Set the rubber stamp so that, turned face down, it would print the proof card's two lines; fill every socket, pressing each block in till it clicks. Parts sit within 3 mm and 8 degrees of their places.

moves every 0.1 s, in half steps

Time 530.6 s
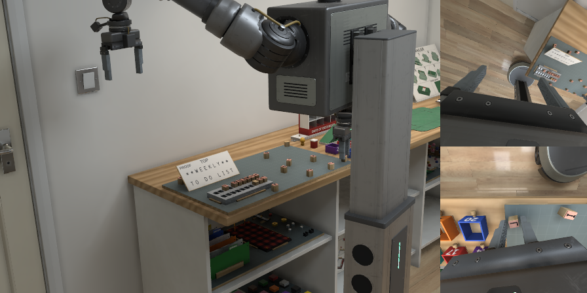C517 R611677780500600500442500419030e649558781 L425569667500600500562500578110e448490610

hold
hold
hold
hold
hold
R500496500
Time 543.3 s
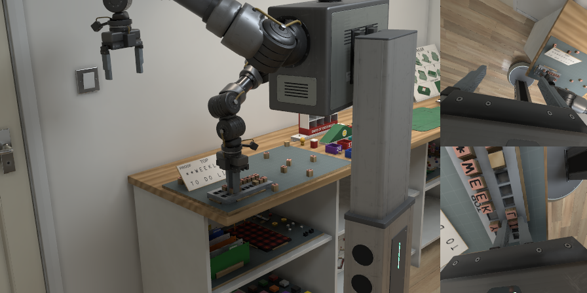C517 R501675697500600500566500425019e531578742 L425569667500600500562500578110e447490610

hold
R500518500
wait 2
R500508500500500500510
R500502500500500500511
R500500500
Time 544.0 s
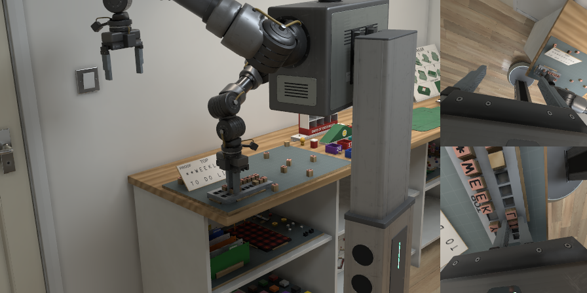C517 R502675697500600501567500425019e531578742 L425569667500600500562500578110e447490610

hold
hold
R500496500
R500482500
R502470501
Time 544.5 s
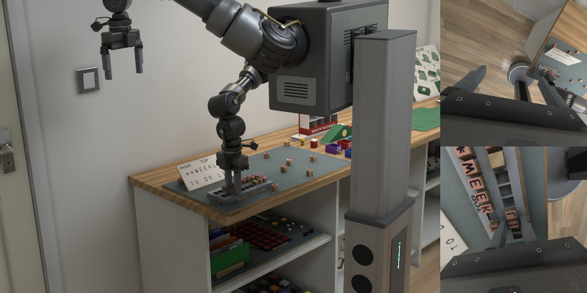C517 R502674697500600500567500425030e531577742 L425569667500600500562500578110e447490610

R513466509500492500500
R531476519498482499500
R560486539498464499500e528478555
R587494557500448500500e544480574
R605500570500440500500e557482580
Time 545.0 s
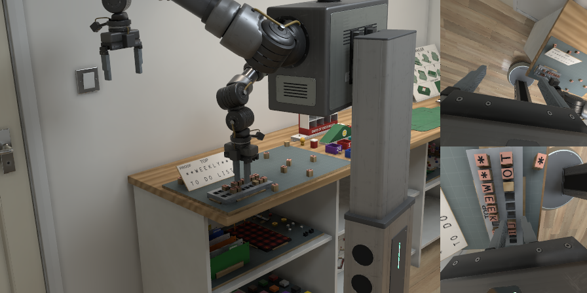C517 R512669704500600500581500442030e536572753 L425569667500600500562500578110e447490610

R609502570500436500500
R611500571500434500500
R611500571500434500500
R611500571501434498500
R611500571499434497500
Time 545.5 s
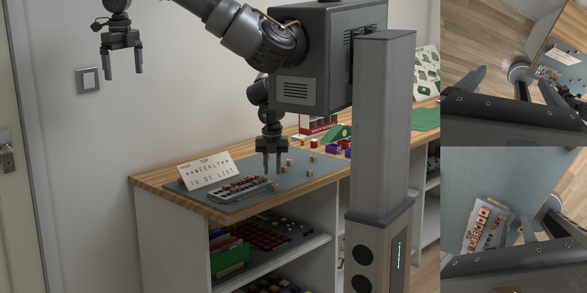C517 R539669721499600500600501493030e555569772 L425569667500600500562500578110e447490610

R609500570498434499500
R611502571500434500500e643500567
R608504569500436500500
R603506566500438500500e656500542
R578506549500452500500e628502525
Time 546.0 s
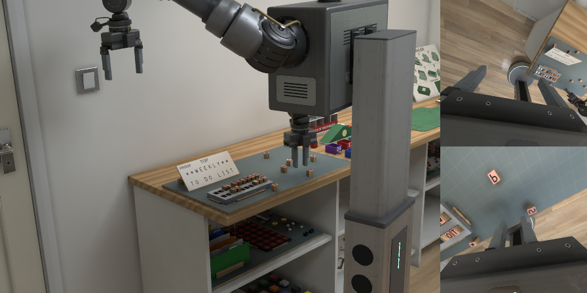C517 R565669738500600499589500545030e588568787 L425569667500600500562500578110e447490610

R552508533500468500500e590504511
R523506516500484500500e542504502
hold
R500500500
hold
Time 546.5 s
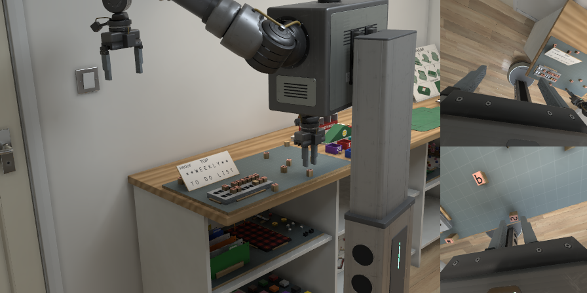C517 R572670743500600500581500558030e601569789 L425569667500600500562500578110e448490610

hold
hold
R500516500
R500532500
R500536500
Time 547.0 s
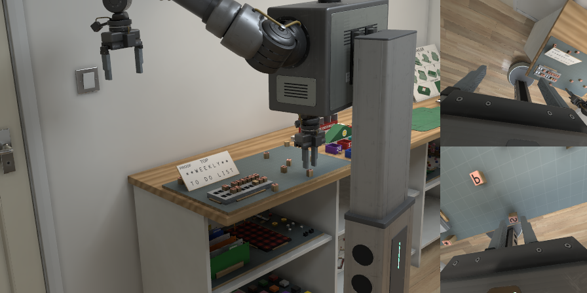C517 R572673743500600499582500558030e601570788 L425569667500600500562500578110e448490610

R500528500
R498518499502502501500
R500510500502502501480
R500502500500500500500
R500500500
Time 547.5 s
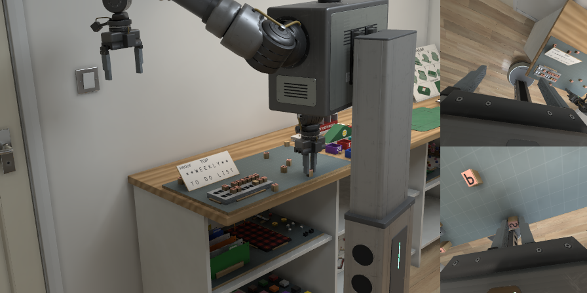C517 R572678743500600500582500557020e601573787 L425569667500600500562500578110e448490610

hold
R500496500
R500472500
R497448498500502500500
R485440490500508500500
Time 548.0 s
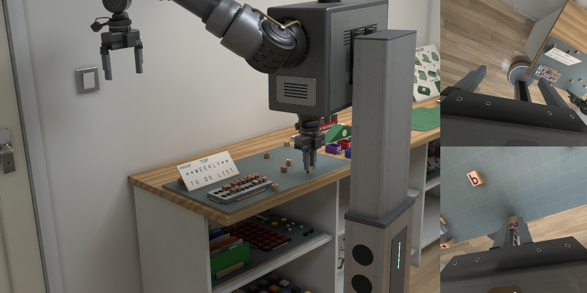C517 R572673743500600500582500557019e601570788 L425569667500600500562500578110e448490610

R469450478500518500500
R436470459501536498500
R410488440501550498500e357508467
R390500427501560498500e340514451
R383500422500566500500e351514439
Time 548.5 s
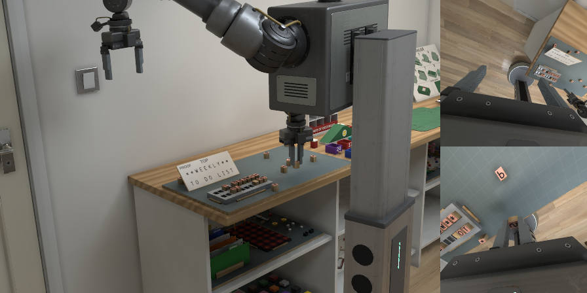C517 R556666732500600500596500529019e576569783 L425569667500600500562500578110e447490610

R382500421500568500500e363514430
R385498421500568500500e377510425
R383498422500566500500
R385500423499566502500
R385500423499566502500e405494413
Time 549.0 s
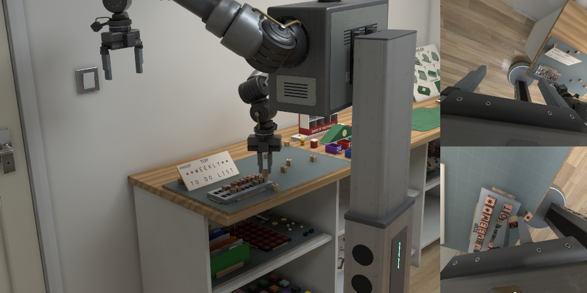C517 R527666713501600500596500474019e547572765 L425569667500600500562500578110e447490610

R383500422499568502500e408488408
R385500423502564501500e421494407
R395504427500562500500e438512406
R419506444500546500500
R448508467499530502500
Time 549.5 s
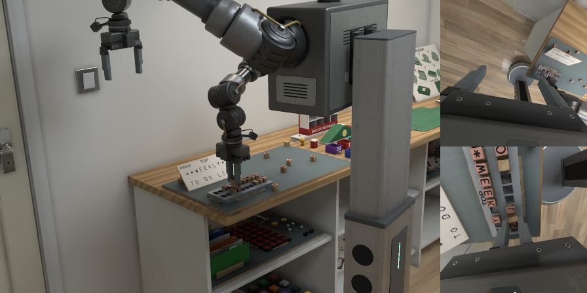C517 R501667696501600500571499429019e529572743 L425569667500600500562500578110e448490610

R476506486501514503500
hold
hold
R502500501500500500500
hold
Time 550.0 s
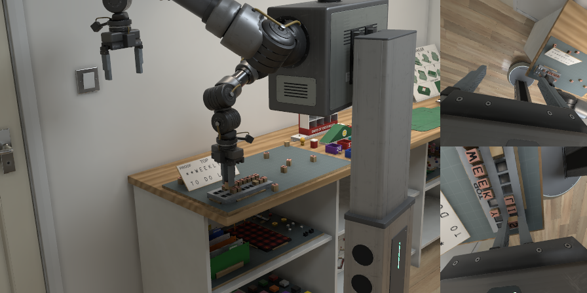C517 R498668694500600500566500425019e528573740 L425569667500600500562500578110e447490610

R500506500
R500520500
R502528501
R502528501
R500522500
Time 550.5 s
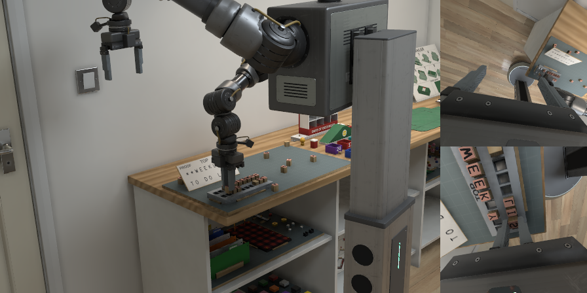C517 R498672694500600500566500425019e528576739 L425569667500600500562500578110e447490610

R499516497
R498514499
R500514500
R500514500
R500516500
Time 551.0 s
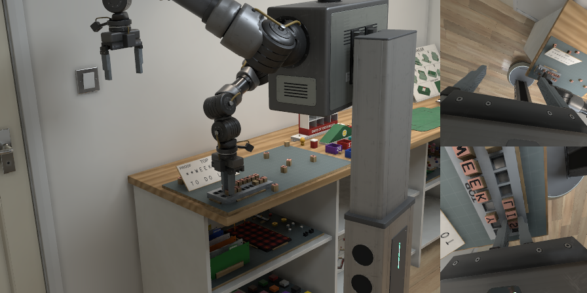C517 R498675694500600500566500425019e529578738 L425569667500600500562500578110e447490610

R500518500
hold
hold
hold
R500508500500500500510
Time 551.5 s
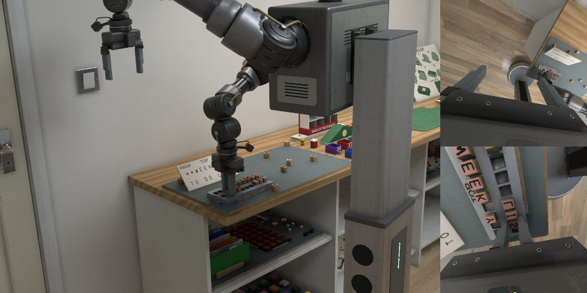C517 R498675694500600500566500425019e529578737 L425569667500600500562500578110e447490610

R500502500500500500511
R500500500
hold
hold
R502496501
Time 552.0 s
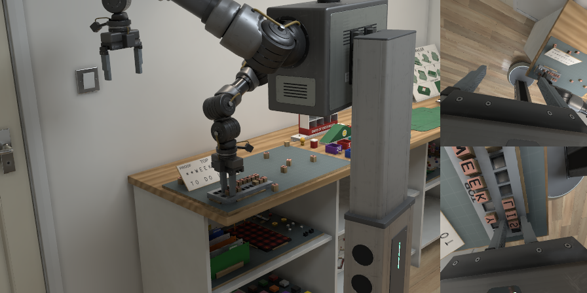C517 R497675694500600500566500425030e529579738 L425569667500600500562500578110e448490610

R502482501
R502470501
R508466513500504500500
R521474529500512500500e513480538
R544486559500524500500
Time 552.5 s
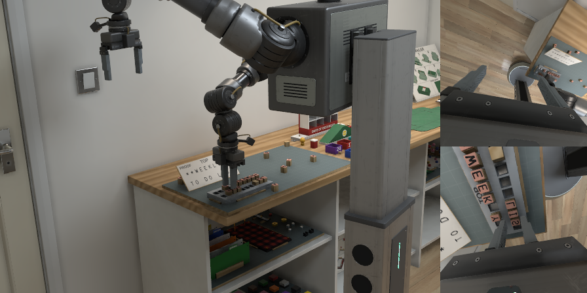C517 R499669696500600500564500423030e530575742 L425569667500600500562500578110e447490610

R563496585500534500500
R576500605498540499500
R579502610498542499500
R579500610500542500500e596492597
R582500607500542500500e600488588
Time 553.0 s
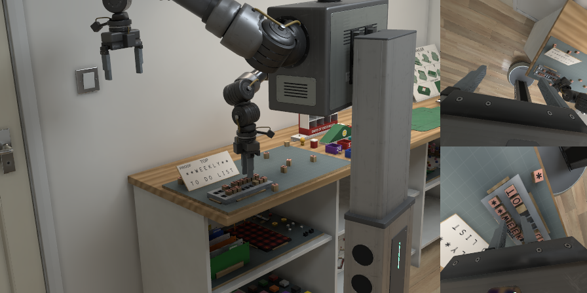C517 R517669720500600500536500407030e548575765 L425569667500600500562500578110e447490610

R581500609500544500500e608486584
R579500608500544500500
R579500610500544500500
R581500612500542500500
R581502609500542500500
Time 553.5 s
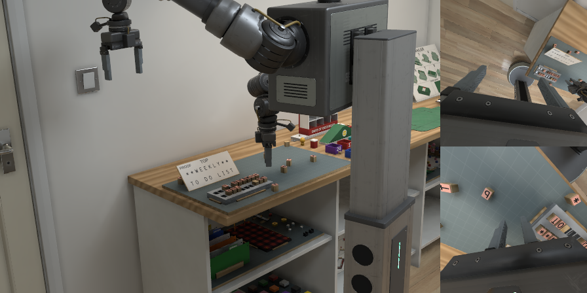C517 R536669747500600500500500400030e577572783 L425569667500600500562500578110e448490610

R579500608500542500500e615474538
R579502608500542500500
R573504599500538500500
R559508577501530498500
R536508549500520500500
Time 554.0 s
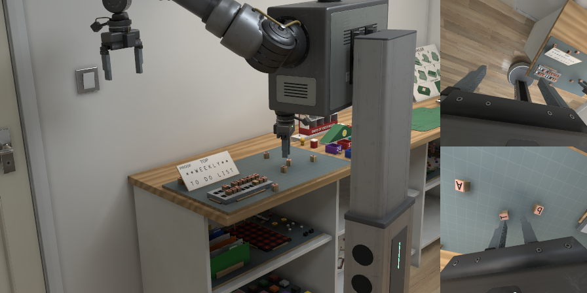C517 R553670770500600500469500405030e602567789 L425569667500600500562500578110e447490610

R516506523500510500500
R504502508
hold
hold
hold
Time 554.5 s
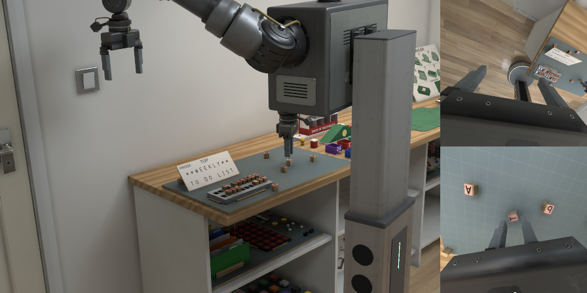C517 R556670774500600500463500407030e605567789 L425569667500600500562500578110e447490610

R500516500
R502530501500498500500
R503536499
R501528498
R499518497
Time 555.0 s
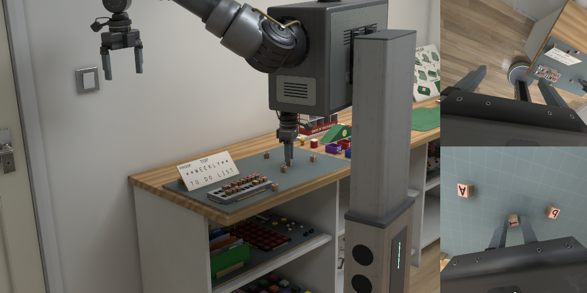C517 R557676774500600500464500407030e604570788 L425569667500600500562500578110e447490610

R500510500500500500480
hold
hold
hold
R500496500
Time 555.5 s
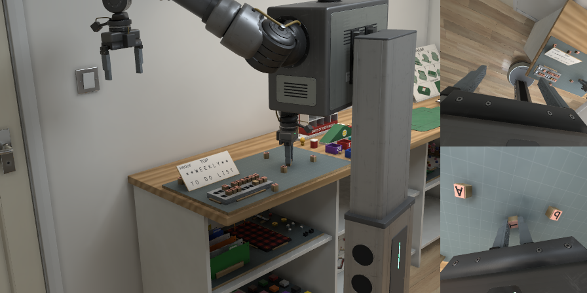C517 R557678774500600500464500407019e604571788 L425569667500600500562500578110e447490610

R500472500e503480507
R499448497e505466511
R490440486500496500500
R478450468500488500500
R453470438500476500500
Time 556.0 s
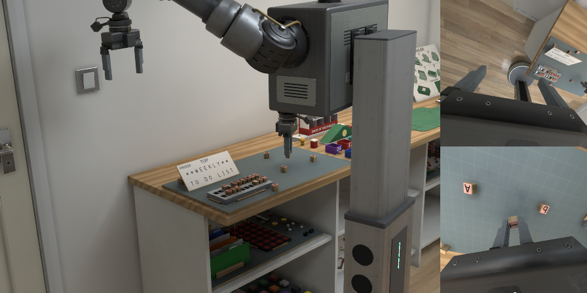C517 R555668771500600500467500406019e603565790 L425569667500600500562500578110e448490610

R431488409501466498500
R418498393501460498500e381520476
R414500388500458500500e371518465
R414500385500458500500
R417500385500458500500
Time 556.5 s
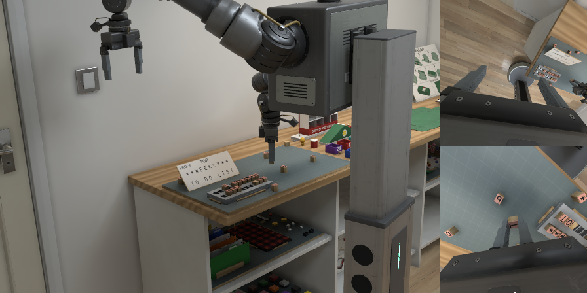C517 R536666747500600500499500400019e576569783 L425569667500600500562500578110e447490610

R417500385500458500500
R416500386500458500500
R414500385500456500500e381508416
R414498385500456500500e384496408
R414498385499458502500e385480399
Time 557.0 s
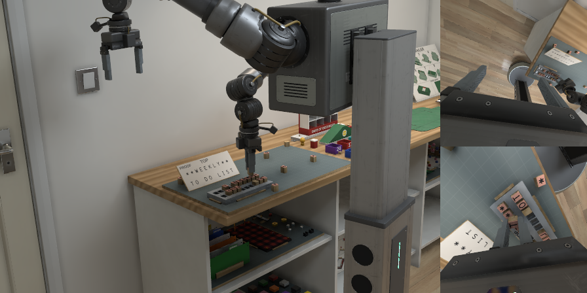C517 R515666719500600500535500406019e546572764 L425569667500600500562500578110e448490610

R416500386500458500500e395480391
R417502387500458500500e408488386
R424504395500462500500e429498391
R441506420499470502500
R460506448499480502500
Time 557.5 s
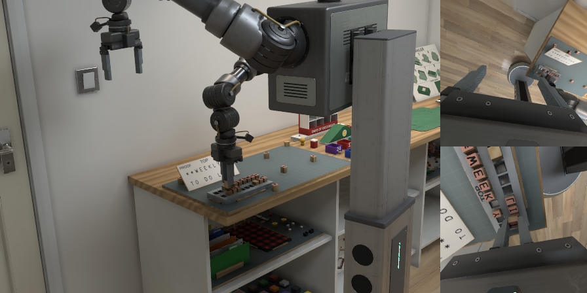C517 R496667693501600500563500422019e526570738 L425569667500600500562500578110e448490610

R483506476
hold
R502500501
R501498503500500500500
hold
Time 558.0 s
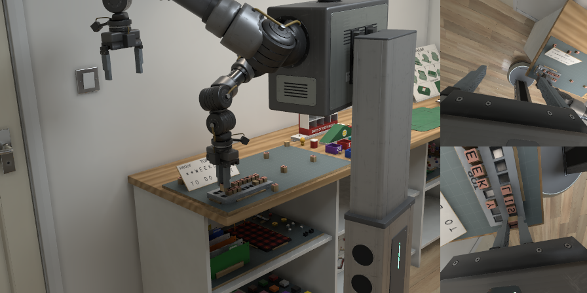C517 R494668690500600500566500425019e524570735 L425569667500600500562500578110e447490610

R500506500
R500520500
R502530501
R502528501
R500522500
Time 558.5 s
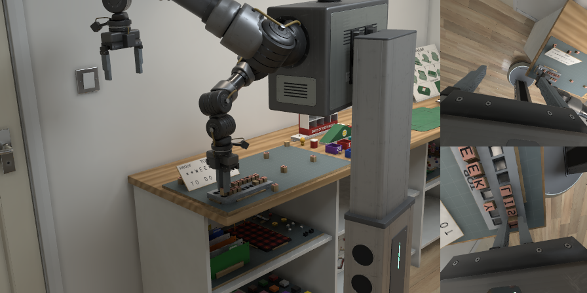C517 R494672691500600500566500425019e525573734 L425569667500600500562500578110e447490610

R498516499
R498514499
R500514500
R500514500
R500516500
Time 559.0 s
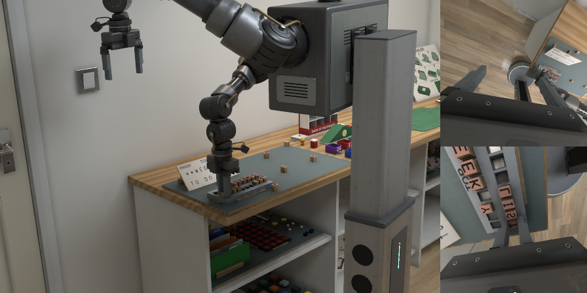C517 R494675690500600500566500425019e525576733 L425569667500600500562500578110e447490610

R500518500
hold
hold
hold
R500510500500498500510
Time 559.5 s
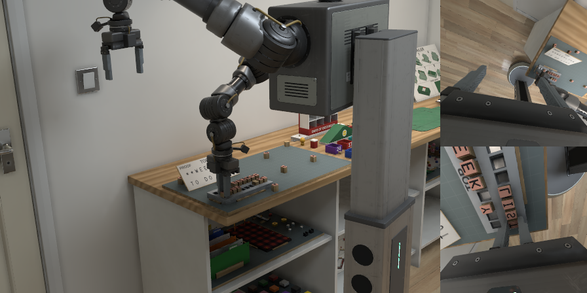C517 R494675690500600500566500425019e525576732 L425569667500600500562500578110e447490610

R500502500500500500511
R500500500
hold
hold
R502496501
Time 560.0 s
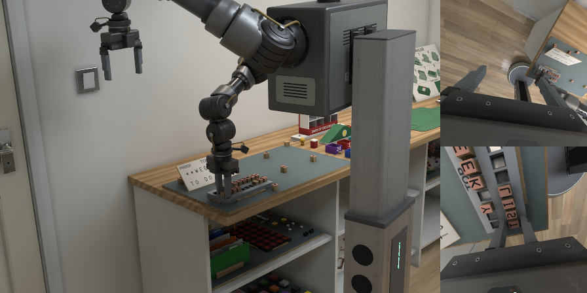C517 R494675690500600500566500425030e525576733 L425569667500600500562500578110e447490610

R500482500
R500462500
R500414500e488440521
R500370500e482404526
R498346499e480372525
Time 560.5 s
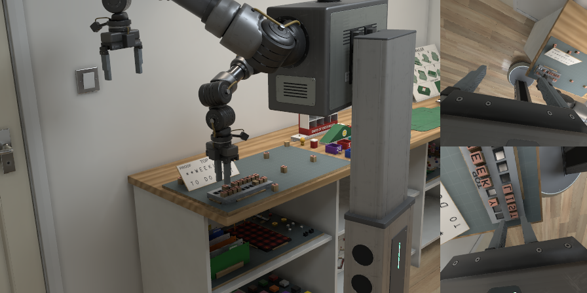C517 R493660691500600500566500425030e523565736 L425569667500600500562500578110e447490610

R501358498e482360512
R502406501e487396501
hold
hold
R500502500
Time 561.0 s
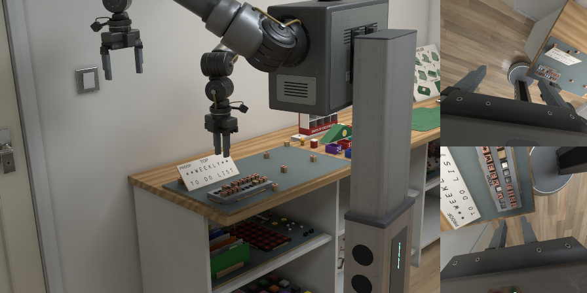C517 R494641690500600500566500425030e521546738 L425569667500600500562500578110e447490610

hold
B500500504
B500500516
B500500534
R498500496500498500500 L499500494 B500500551
